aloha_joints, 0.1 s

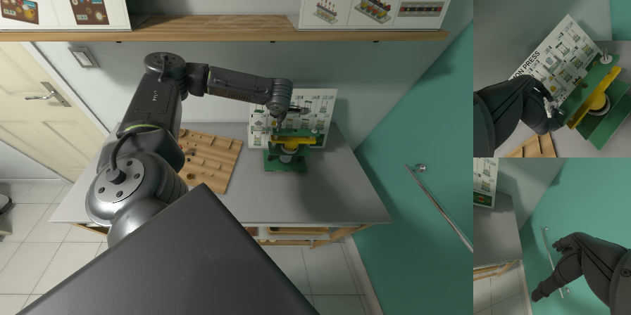R joints 133 57 -118 115 -97 67 -122, 520 -229 406, 0 0 -100, 100 0 0, 81, tips 13 -10 103, 18 89 104, 3 90 105, -11 90 102, -24 88 86. L joints 98 62 -106 109 53 -71 89, 557 305 248, 4 -6 -100, -86 -51 0, 8, tips 15 -24 91, 15 -53 92, 6 -37 54, -8 -35 48, -18 -35 43. Torso joints 818. Base. Head 48 52. Camera 104 56 661, 41 46 -79, 74 -67 0
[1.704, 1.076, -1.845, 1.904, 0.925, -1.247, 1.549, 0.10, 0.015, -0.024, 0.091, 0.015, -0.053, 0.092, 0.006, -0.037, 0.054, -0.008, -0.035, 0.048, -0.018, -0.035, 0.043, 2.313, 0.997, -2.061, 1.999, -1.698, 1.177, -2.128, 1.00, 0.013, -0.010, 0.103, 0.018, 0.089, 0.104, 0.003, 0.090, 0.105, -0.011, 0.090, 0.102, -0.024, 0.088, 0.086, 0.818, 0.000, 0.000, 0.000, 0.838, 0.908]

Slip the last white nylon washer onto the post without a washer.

[1.691, 1.075, -1.848, 1.902, 0.913, -1.238, 1.556, 0.00, 0.014, -0.028, 0.088, 0.016, -0.048, 0.089, 0.006, -0.037, 0.054, -0.008, -0.034, 0.049, -0.018, -0.034, 0.044, 2.313, 0.997, -2.061, 1.998, -1.698, 1.177, -2.129, 1.00, 0.013, -0.010, 0.103, 0.018, 0.089, 0.104, 0.003, 0.090, 0.105, -0.011, 0.090, 0.102, -0.024, 0.088, 0.086, 0.818, 0.000, 0.000, 0.000, 0.837, 0.908]
